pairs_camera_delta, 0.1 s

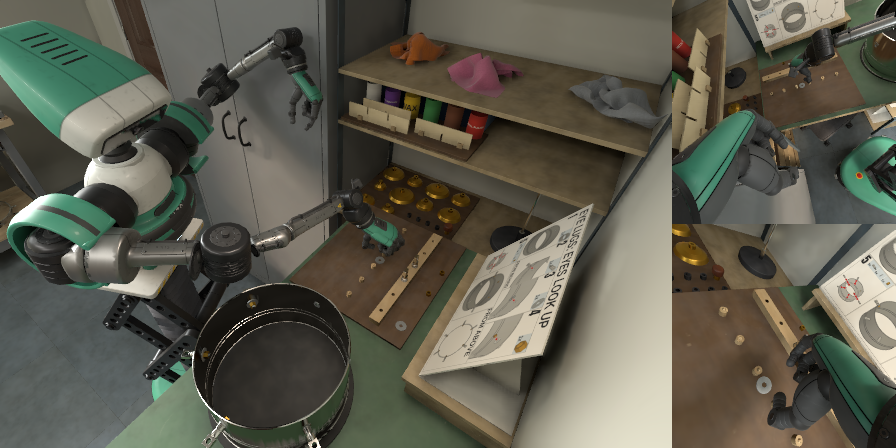R 131 76 1059, -1 71 70, 99 8 -7, 24, tips 16 20 107, 17 74 107, 6 44 74, -10 41 66, -21 39 60. L -104 -294 1067, -32 78 54, -88 -45 12, 17, tips 15 -25 124, 15 -70 125, 7 -43 74, -10 -41 66, -22 -39 60. Base. Camera 833, 0 -73 -68

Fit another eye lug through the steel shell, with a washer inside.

R: position x=+0 y=+13 z=+12 rotation rx=+0.0 ry=+0.2 rz=-0.2 grip=+1 thumb thumb_x=+0 thumb_y=-1 thumb_z=+0 middle middle_x=+1 middle_y=+0 middle_z=+1 ring ring_x=+0 ring_y=+0 ring_z=+0 little little_x=+0 little_y=+0 little_z=+0 | L: position x=+0 y=+0 z=+0 thumb thumb_x=+0 thumb_y=+0 thumb_z=+0 index index_x=+0 index_y=+0 index_z=+0 middle middle_x=+0 middle_y=+0 middle_z=+0 ring ring_x=+0 ring_y=+0 ring_z=+0 little little_x=+0 little_y=+0 little_z=+0 | base forward=+0 left=+0 turn_left=+0.0
